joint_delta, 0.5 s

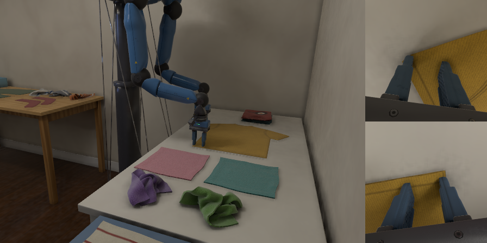R joints -10 -3 82 0 -79 -80, 395 -159 816, -1 0 -100, -100 0 1, 38. L joints -5 -18 96 0 -78 -85, 303 197 817, 0 0 -100, 100 1 0, 38. Torso joints 837. Base. Camera 751 -1348 1287, -34 90 -28, 93 36 2

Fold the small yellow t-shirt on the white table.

R501505485500509499500 L500505488500507500500 B500500500
